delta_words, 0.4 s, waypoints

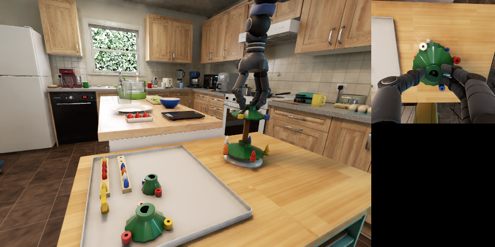R 240 90 638, 2 100 0, 93 -2 38, 34, tips 0 -29 176, 15 27 177, -15 27 178. Base. Camera 318, 1 26 97, 100 -3 0

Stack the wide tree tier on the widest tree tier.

R down 46 close 15t500519493i500487496m500485495 B500500500
